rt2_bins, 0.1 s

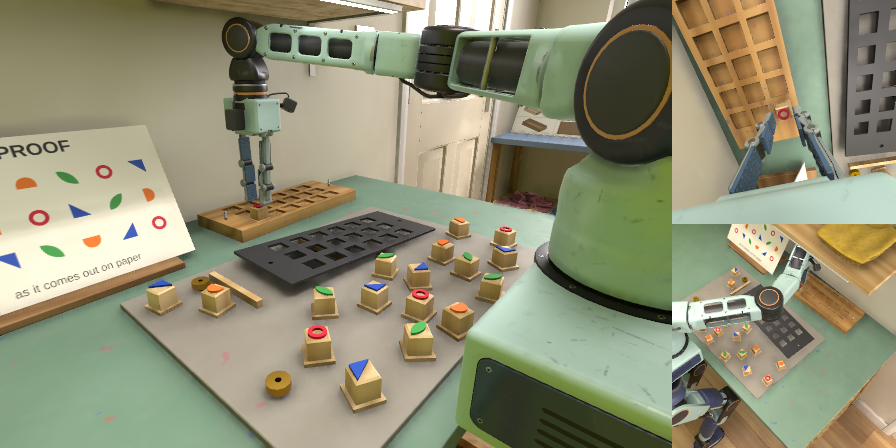R 650 -80 81, 1 0 -100, -100 -6 -1, 33. Base. Camera 20 372 301, 63 -69 -36, -74 -68 0

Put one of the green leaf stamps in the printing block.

0 122 131 129 128 128 131 194 128 128 128
